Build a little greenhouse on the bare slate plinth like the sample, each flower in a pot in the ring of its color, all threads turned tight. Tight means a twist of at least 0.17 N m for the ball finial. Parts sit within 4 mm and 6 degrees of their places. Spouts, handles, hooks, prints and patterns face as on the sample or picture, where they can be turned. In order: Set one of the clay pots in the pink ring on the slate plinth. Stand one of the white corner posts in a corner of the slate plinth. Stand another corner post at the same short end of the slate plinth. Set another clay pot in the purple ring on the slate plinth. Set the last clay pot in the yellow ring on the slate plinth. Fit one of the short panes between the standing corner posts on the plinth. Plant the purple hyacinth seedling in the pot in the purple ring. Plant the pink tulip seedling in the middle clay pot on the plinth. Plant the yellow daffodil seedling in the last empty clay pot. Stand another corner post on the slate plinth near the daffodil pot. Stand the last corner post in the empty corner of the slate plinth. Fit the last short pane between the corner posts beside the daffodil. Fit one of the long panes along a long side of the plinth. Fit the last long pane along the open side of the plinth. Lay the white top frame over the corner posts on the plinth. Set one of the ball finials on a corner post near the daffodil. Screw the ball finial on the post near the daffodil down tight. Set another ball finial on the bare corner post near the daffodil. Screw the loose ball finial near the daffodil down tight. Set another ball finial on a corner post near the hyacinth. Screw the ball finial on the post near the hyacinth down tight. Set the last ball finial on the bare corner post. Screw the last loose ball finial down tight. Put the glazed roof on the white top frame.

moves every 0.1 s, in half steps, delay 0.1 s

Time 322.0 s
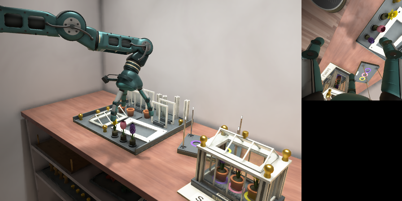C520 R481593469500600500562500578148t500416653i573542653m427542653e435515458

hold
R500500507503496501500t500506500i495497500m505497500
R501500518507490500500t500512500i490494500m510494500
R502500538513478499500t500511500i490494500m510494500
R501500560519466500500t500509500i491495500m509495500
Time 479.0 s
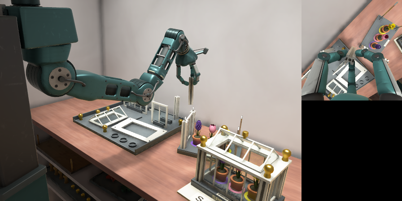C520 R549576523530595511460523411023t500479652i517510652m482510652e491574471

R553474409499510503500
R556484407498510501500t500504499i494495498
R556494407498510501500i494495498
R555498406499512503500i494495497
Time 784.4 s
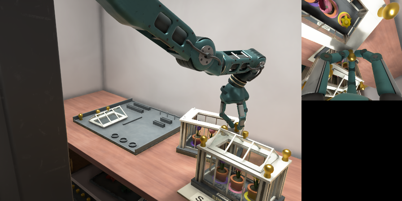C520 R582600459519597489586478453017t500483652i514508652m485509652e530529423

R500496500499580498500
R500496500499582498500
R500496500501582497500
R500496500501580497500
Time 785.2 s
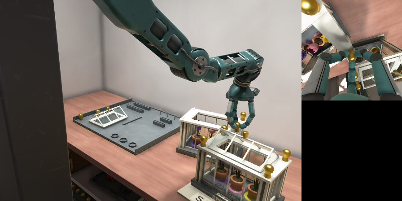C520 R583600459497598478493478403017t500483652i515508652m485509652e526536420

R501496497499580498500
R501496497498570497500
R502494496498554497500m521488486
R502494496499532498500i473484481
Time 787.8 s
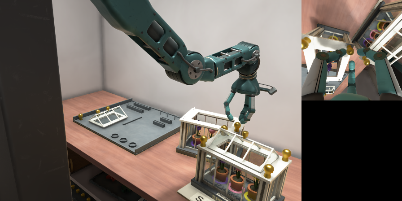C520 R583592459485598484433478429034t500475653i522513652m478513653e524538420

R500486500
hold
hold
B499500501
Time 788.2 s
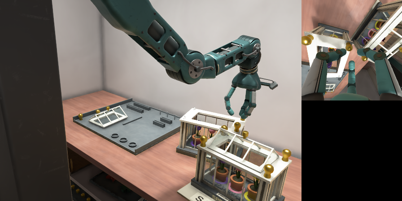C520 R582588459485597484434478429034t500475653i522513652m478513653e524538421

B495500506
B488500515
B479499527
R495496499 B470499538
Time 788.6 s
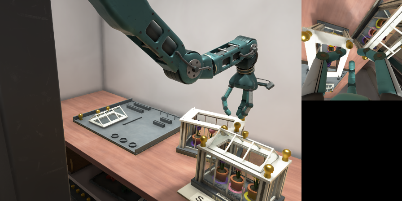C520 R579589460485597483436477427034t500475653i522513652m478513653e522538420

B462498548
B455498556
R496498498 B448497565
B443496571
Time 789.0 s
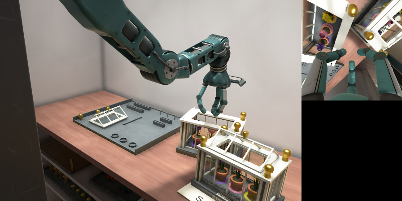C520 R554588463488597481447478418034t500475653i522513652m478513653e506538416

B439496577
B437495579
B436495580
B435495581
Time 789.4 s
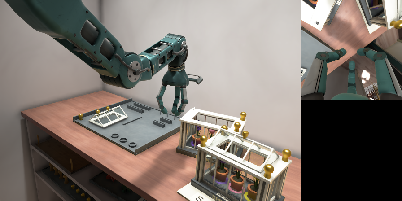C520 R516588461493597479467478408034t500475653i522513652m478513653e481538405

B435495579
R502500499 B438495577
B442496572
B446496566
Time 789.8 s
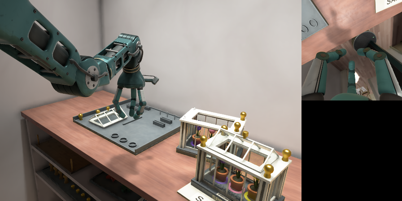C520 R479588449498598478489478403034t500475653i522513652m478513653e458538387

B452497560
R502502503 B459497551
R503502505 B466498540
R503502505 B475498530
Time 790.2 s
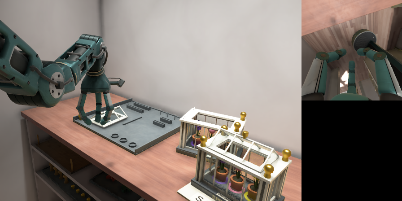C520 R454588436502598478506478403034t500475653i522513652m478513653e443538369

R505502504 B484499519
B493499510
R503504505 B501499503
B510499501
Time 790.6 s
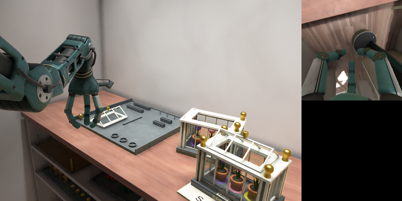C520 R449588431503598478510478403034t500475653i522513652m478513653e440538362

B519499501
B528499502
B536500504
B543500503
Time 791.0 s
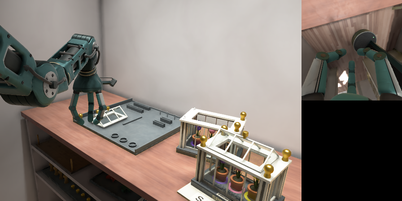C520 R450588439502598478509478403034t500475653i522513652m478513653e440538369

B550500501
B557500498
B562500498
B566500496
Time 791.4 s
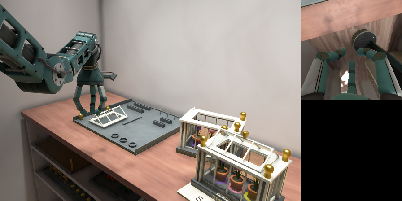C520 R448588461502598478508478403034t500475653i522513652m478513653e437538389

B569500496
B572500495
B573500495
B573500494
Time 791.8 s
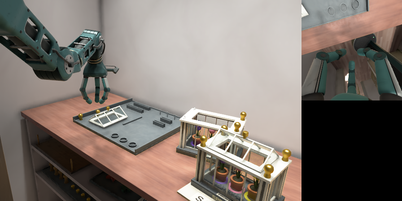C520 R446588490502598478506478403034t500475653i522513652m478513653e434538417

B572500494
B571500493
B568500494
B564500494
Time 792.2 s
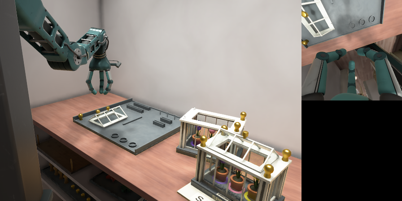C520 R445588519501597478504478403034t500475653i522513652m478513653e432538447

B559500494
B553500494
B547500495
B538500496
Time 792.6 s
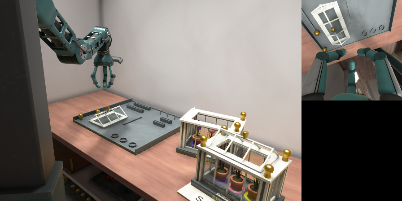C520 R445589543501597478503477403034t500475653i522513652m478513653e430538472

B531500496
B523500497
B515500498
hold
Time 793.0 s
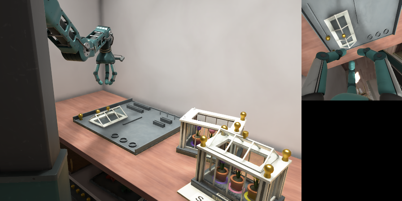C520 R445589555501597477502477403034t500475653i522513652m478513653e430538486

hold
hold
hold
hold
